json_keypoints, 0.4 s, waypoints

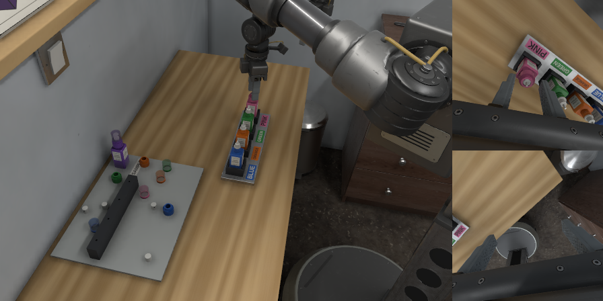R 542 -266 203, 0 0 -100, 0 -100 0, 110. L 545 33 119, 0 0 -100, -78 62 0, 41. Base. Camera -69 847 815, 48 -55 -68, -73 -68 3
{"right": {"points": [541.7, -265.6, 323.2, 541.5, -200.6, 203.3, 541.5, -330.6, 203.2]}, "left": {"points": [545.3, 33.2, 239.5, 521.2, 51.9, 119.5, 568.8, 14.0, 119.5]}, "base": [0.0, 0.0, 0.000]}

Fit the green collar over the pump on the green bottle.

{"right": {"points": [541.1, -265.3, 323.6, 541.1, -200.4, 203.6, 541.1, -330.4, 203.6]}, "left": {"points": [539.8, 63.6, 276.2, 509.6, 69.4, 156.2, 570.0, 61.9, 156.2]}, "base": [0.1, 0.0, 0.000]}
